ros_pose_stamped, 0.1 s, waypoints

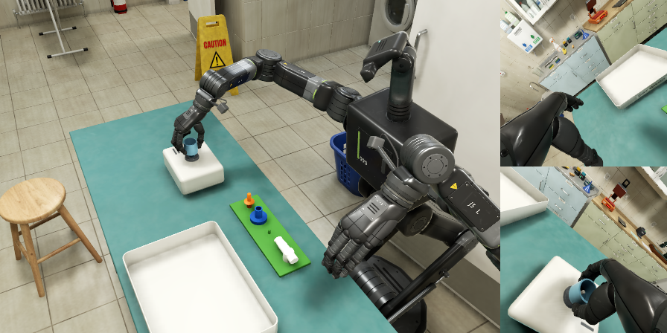R 546 -361 116, 0 0 -100, 100 2 0, 37, tips 15 19 124, 24 71 125, 6 71 125, -10 43 56, -22 42 51. L 469 355 316, 0 0 -100, -100 0 0, 96, tips 15 12 123, 21 -106 124, 4 -106 125, -13 -107 122, -28 -104 102. Base. Camera 881 754 966, -34 -70 -63, -89 45 -1
right_pose: {position: {x: 0.5461, y: -0.3614, z: 0.1162}, orientation: {x: -0.700, y: -0.714, z: 0.000, w: 0.001}}
right_gripper: {position: 0.0368}
right_thumb: {thumb_x: 0.0152, thumb_y: 0.0193, thumb_z: 0.1242}
right_index: {index_x: 0.0237, index_y: 0.0710, index_z: 0.1254}
right_middle: {middle_x: 0.0061, middle_y: 0.0712, middle_z: 0.1249}
right_ring: {ring_x: -0.0102, ring_y: 0.0428, ring_z: 0.0561}
right_little: {little_x: -0.0221, little_y: 0.0420, little_z: 0.0511}
left_pose: {position: {x: 0.4687, y: 0.3545, z: 0.3164}, orientation: {x: 0.708, y: -0.707, z: -0.001, w: 0.001}}
left_gripper: {position: 0.0960}
left_thumb: {thumb_x: 0.0151, thumb_y: 0.0120, thumb_z: 0.1231}
left_index: {index_x: 0.0211, index_y: -0.1057, index_z: 0.1242}
left_middle: {middle_x: 0.0040, middle_y: -0.1062, middle_z: 0.1253}
left_ring: {ring_x: -0.0125, ring_y: -0.1069, ring_z: 0.1215}
left_little: {little_x: -0.0281, little_y: -0.1044, little_z: 0.1022}
base: {forward: 0.0000, left: 0.0000, turn_left: 0.000}

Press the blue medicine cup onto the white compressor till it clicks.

right_pose: {position: {x: 0.5463, y: -0.3610, z: 0.1159}, orientation: {x: -0.699, y: -0.715, z: -0.002, w: 0.000}}
right_gripper: {position: 0.0389}
right_thumb: {thumb_x: 0.0152, thumb_y: 0.0178, thumb_z: 0.1243}
right_index: {index_x: 0.0237, index_y: 0.0728, index_z: 0.1256}
right_middle: {middle_x: 0.0062, middle_y: 0.0726, middle_z: 0.1250}
right_ring: {ring_x: -0.0101, ring_y: 0.0427, ring_z: 0.0568}
right_little: {little_x: -0.0222, little_y: 0.0420, little_z: 0.0518}
left_pose: {position: {x: 0.4683, y: 0.3547, z: 0.3164}, orientation: {x: 0.708, y: -0.707, z: -0.001, w: 0.001}}
base: {forward: -0.0001, left: 0.0000, turn_left: 0.000}
